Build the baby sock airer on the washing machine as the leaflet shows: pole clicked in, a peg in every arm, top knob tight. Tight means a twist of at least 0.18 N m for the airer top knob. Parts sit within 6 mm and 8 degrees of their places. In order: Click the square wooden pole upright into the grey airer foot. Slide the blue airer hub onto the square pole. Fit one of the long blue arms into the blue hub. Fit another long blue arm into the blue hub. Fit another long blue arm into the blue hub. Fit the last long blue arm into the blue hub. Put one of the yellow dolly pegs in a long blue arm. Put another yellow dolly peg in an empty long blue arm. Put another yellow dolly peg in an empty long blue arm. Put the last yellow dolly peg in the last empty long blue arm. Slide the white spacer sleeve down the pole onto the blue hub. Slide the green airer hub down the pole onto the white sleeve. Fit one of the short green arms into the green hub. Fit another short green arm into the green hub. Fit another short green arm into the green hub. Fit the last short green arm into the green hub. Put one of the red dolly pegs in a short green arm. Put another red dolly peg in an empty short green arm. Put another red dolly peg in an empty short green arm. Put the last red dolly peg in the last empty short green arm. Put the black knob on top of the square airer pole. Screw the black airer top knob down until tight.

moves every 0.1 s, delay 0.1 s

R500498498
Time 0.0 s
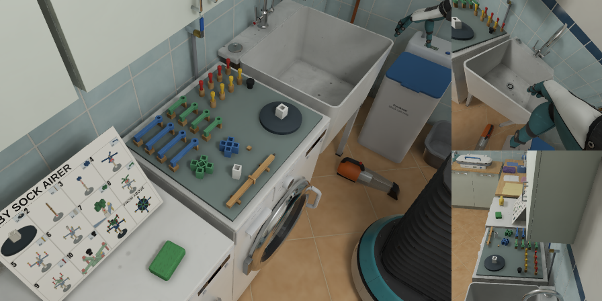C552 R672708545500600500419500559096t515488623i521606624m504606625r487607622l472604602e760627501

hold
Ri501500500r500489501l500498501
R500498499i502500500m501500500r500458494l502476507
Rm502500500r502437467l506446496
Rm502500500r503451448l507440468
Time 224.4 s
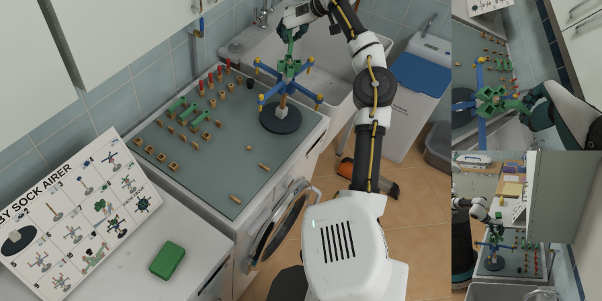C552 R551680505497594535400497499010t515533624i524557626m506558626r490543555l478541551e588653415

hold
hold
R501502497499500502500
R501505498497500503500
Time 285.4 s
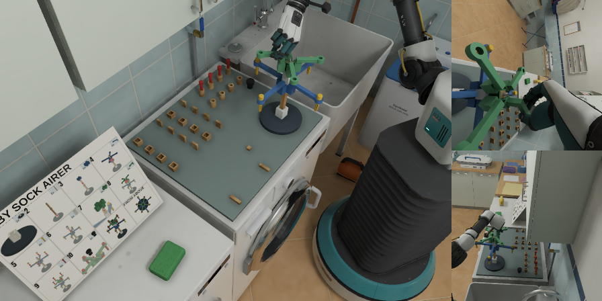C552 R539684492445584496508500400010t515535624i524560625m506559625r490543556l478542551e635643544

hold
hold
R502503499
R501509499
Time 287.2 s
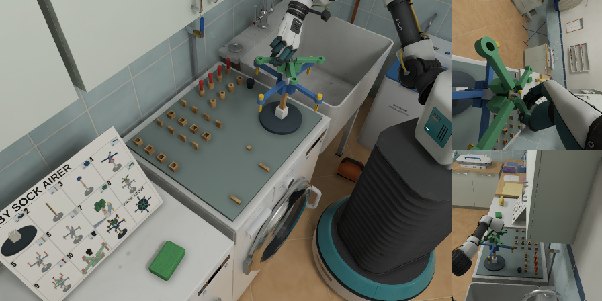C552 R539690492445583498507501400014t515532624i524561625m506560625r490543556l478542551e633652550

R501487499t500490500i500509500r500499504l501497503
R498482499499503500500l501498505
R493479499496507499500m500502500r500499506
R487481500492511498500l500500502
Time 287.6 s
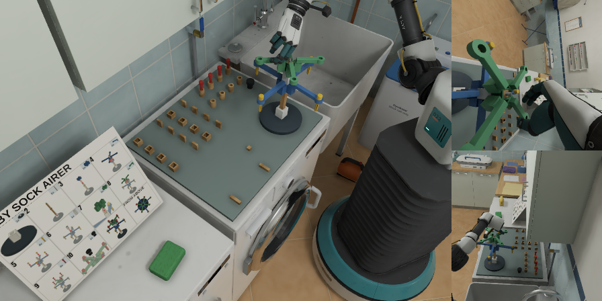C552 R538685492445583498504500400034t515523624i524571625m506571625r490542560l479539555e634646546

R481486502490514497500r500499504l500500502
R477493503490515496500r500500502
R473498503490516496500r500500502l500500502
R472504503490516496500
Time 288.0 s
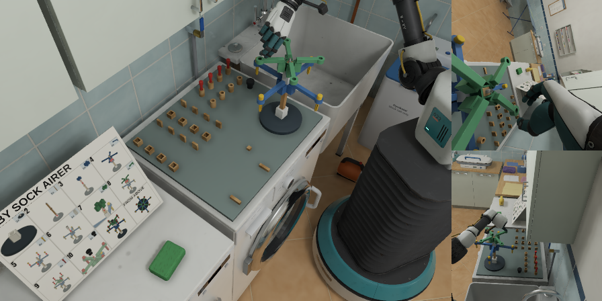C552 R530681493449586497484488402034t515522624i524571625m506571625r490541565l478539557e633640540

R472509504489516496500l501500502
R473516504489516495500
R474523504490516494500
R476528505491515493500
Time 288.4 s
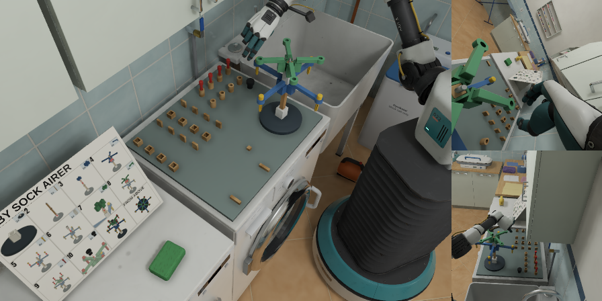C552 R518687494455589495461476411034t515522624i524571625m506571625r490541566l479539559e625640537

R478530506491515493500
R480530510491515493500
R482529515491515492500
R484526521492516491500
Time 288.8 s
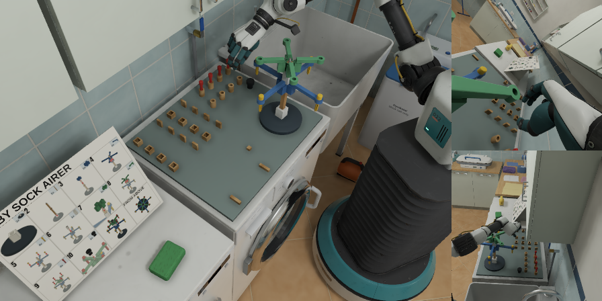C552 R509700498463593492441470425034t515522624i524571625m506571625r490541566l479539559e617643534

R485523525494516491500
R487520529495516491500
R489518531495516492500
R491516533495516492500
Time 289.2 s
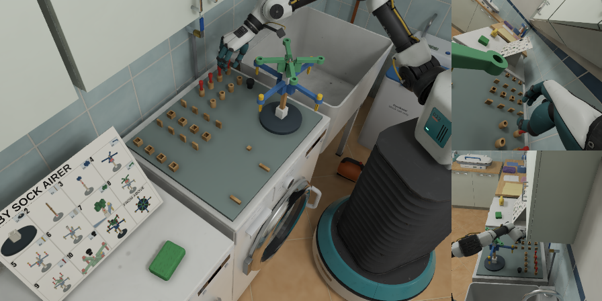C552 R503710508474596490422473443034t515522624i524571625m506571625r490541566l479539559e610648534

R492515534496517491500
R493514534497517491500
R494513534497517492500
R495513534497518492500
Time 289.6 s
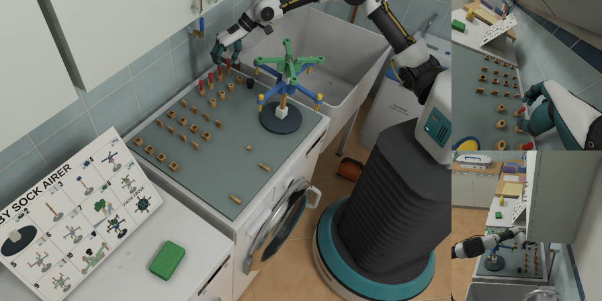C552 R499717522484598489409481464034t515522624i524571625m506571625r490541566l479539559e606653535

R496513533497518492500
R497513531498518493500
R496513529499518493500
R496512526500517494500
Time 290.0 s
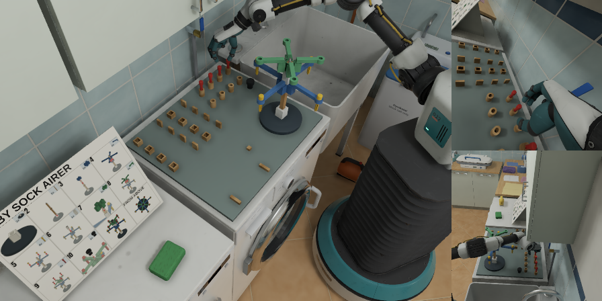C552 R496723536492599488401490489034t515522624i524571625m506571625r490541566l479539559e602657534

R495510521500517494500
R495509516500515495500
R496506510500512496500
R498503505501507498500
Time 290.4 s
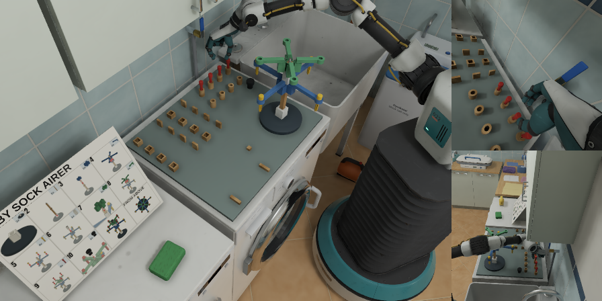C552 R494728545497599488401499511034t515522624i524571625m506571625r490541566l479539559e596660529

hold
hold
hold
R503499499500500500500
R503499499
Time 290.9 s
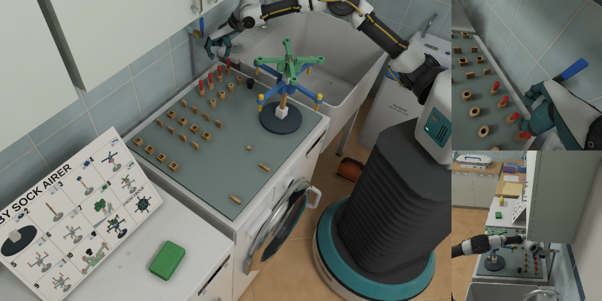C552 R493729546498599489401500516034t515522624i524571625m506571625r490541566l479539559e594661527

R503503499
R504511499
R505519499
R504522499
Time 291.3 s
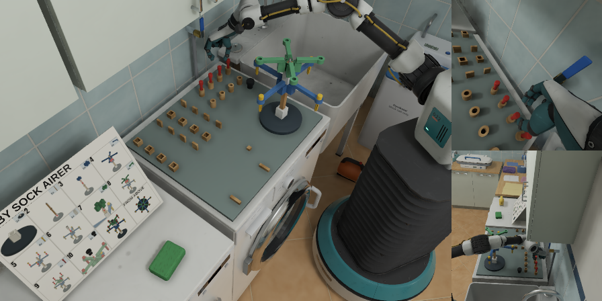C552 R493731546498599489401500516034t515522624i524571625m506571625r490541566l479539559e593662527

R503520499
R503516498
R503510498
hold
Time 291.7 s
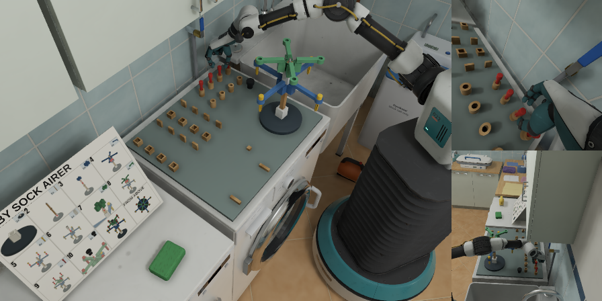C552 R493740546498599489401500516034t515522624i524571625m506571625r490541566l479539559e591665527

hold
hold
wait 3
Rt500505500i500496500m500495500
hold
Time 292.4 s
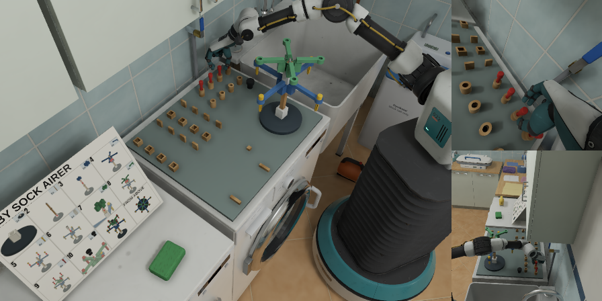C552 R493742546498599489401500516034t515522624i524571625m506571625r490541566l479539559e591666527

Rt500505500i500496500m500495500
Rt500504500i500496500m500495500
Rt500504500i500496500m500495500
Rt500504500i500496500m500495500
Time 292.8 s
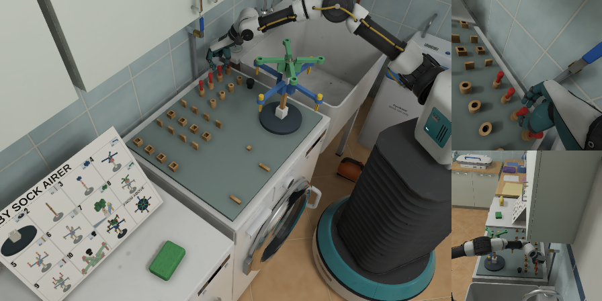C552 R493742546498599489401500516023t515528624i524566625m506565625r490541566l479539559e591666527

Rt500504500i500496500m500495500
Rt499504500i500496500m500495500
Rt499504500i500495500m500495500
Rt499500500i500495500m500499500
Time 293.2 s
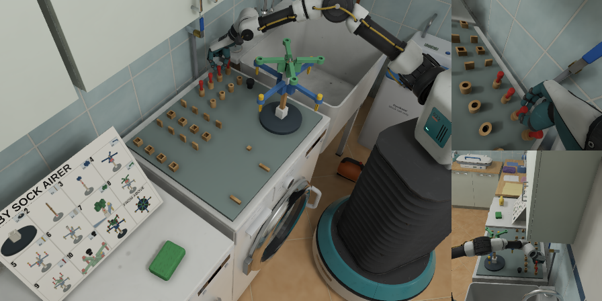C552 R493742546498599489401500516013t515532625i524561625m506559626r490541566l479539559e591666527

Rt500503499i500499500m500498499
Rt501508498i499499499m500497498r500500499l500500499
Rt502513496i499498498m500495497r500500497l500500497
Rt501510497m500495498
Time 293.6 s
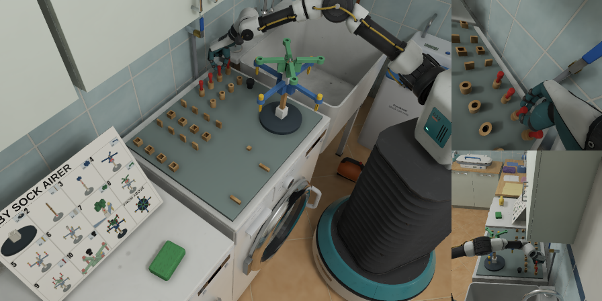C552 R493742546498599489401500516011t515532625i524559626m506558626r490541566l479539559e591666527

R504495499t501508498i499496499r500500497l501501497
R504489499r500500497
R504482498t500508498l501501498
R504476498r500500497l500500498
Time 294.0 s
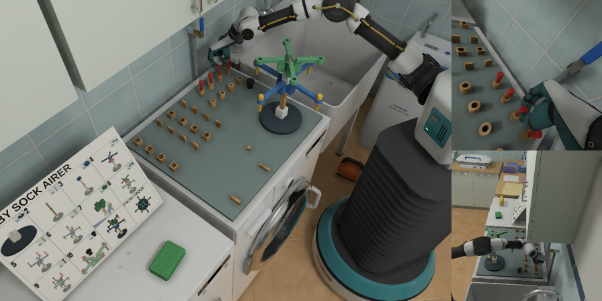C552 R493740546498599489401500516010t515534624i523559625m507558626r490541562l479540555e591665527

R503473498l500500498
R503474498t500510497r500501497l500500498
R503481499r500501497l500501498
hold
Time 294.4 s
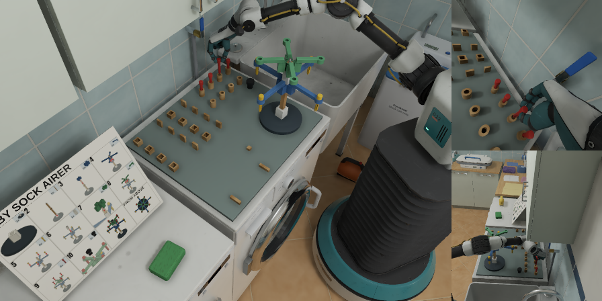C552 R493731546498599489401500516010t515534624i523559625m507558626r490541559l479540553e593662527

Rt501510497i500495498m499494497r500501498l500501499
Rl500501499
R504498498r500501499
hold
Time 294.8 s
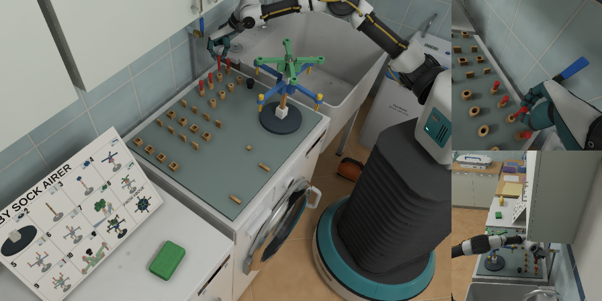C552 R493729546498599489401500516009t515534624i524559625m506557625r490542556l478542551e594661527

Rt500508498i499497500m500496499r499501500
R503498499
Ri499497499
R505496495500501499500m500495498
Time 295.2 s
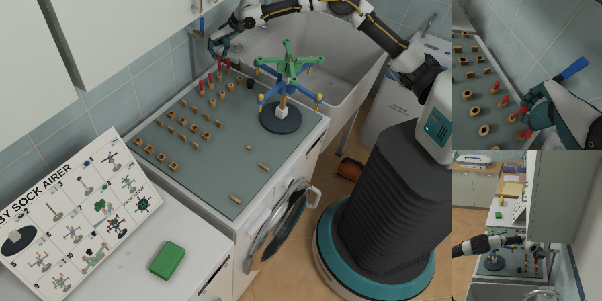C552 R493729546498599489401500516010t515534624i524559626m506558626r490543556l478542551e594661527

R509494487499501497500
R514491475499501495500
R519489463498501494500
R523488453498501493500
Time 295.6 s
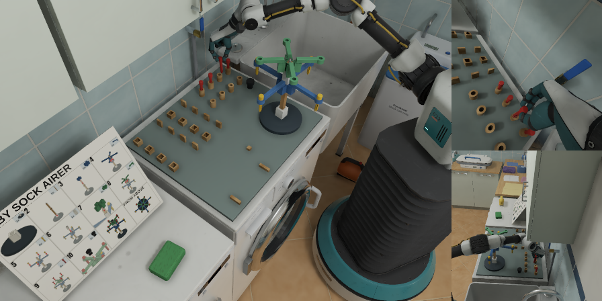C552 R495728541502599488401504517010t515534624i524559625m506558626r489543556l478542551e596658528

R525488449498501493500
R527485449498501494500t501510497i499495498m500494497
R528481453499502495500t501511496
R529473458500503496500
